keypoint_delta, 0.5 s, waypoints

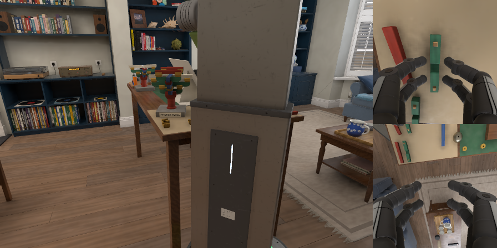R 534 -82 1329, 0 100 -1, -24 1 97, 43, tips 18 -29 147, 18 30 147, -18 29 147, -18 -29 147. L 345 298 1127, -1 100 0, -40 0 91, 28, tips 18 22 147, 18 -22 147, -18 -22 147, -18 22 147. Base. Camera 1158, 0 33 94, 100 1 0

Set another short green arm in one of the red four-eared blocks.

R500500500502500496499500505t500500500i500499500m500500500r500500500 L499514500499501505503501497i500499500m500500500r500500500 B500500500
